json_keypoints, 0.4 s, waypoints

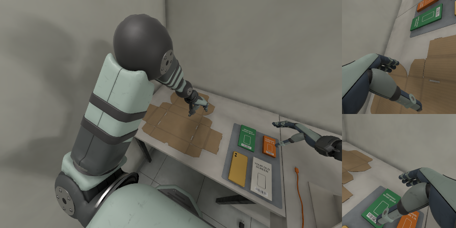R 531 -241 921, 2 58 -82, 98 13 12, 81, tips 13 -10 103, 18 89 104, 3 90 105, -11 90 102. L 532 92 873, 1 1 -100, -77 64 0, 81, tips 13 10 103, 18 -89 104, 3 -89 105, -11 -90 102. Base. Head 28 51. Camera 121 34 1343, 55 30 -78, 47 -88 0
{"right": {"points": [528.4, -310.5, 1019.4, 481.7, -248.1, 915.2, 580.7, -234.8, 927.4], "thumb": [12.5, -10.4, 103.3], "index": [17.7, 89.0, 104.3], "middle": [3.3, 89.6, 105.3], "ring": [-10.5, 89.9, 102.2]}, "left": {"points": [531.0, 91.1, 993.2, 492.9, 124.0, 873.2, 570.3, 59.7, 873.2], "thumb": [12.6, 10.3, 103.3], "index": [17.7, -89.0, 104.3], "middle": [3.4, -89.5, 105.3], "ring": [-10.5, -90.1, 102.1]}, "base": [0.0, 0.0, 0.000], "head": [0.494, 0.893]}

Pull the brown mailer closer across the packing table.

{"right": {"points": [529.9, -311.8, 1018.1, 483.2, -249.4, 913.9, 582.2, -236.1, 926.0]}, "left": {"points": [532.6, 90.1, 992.4, 494.4, 122.9, 872.4, 571.8, 58.7, 872.4]}, "base": [-11.7, 10.8, -0.010]}
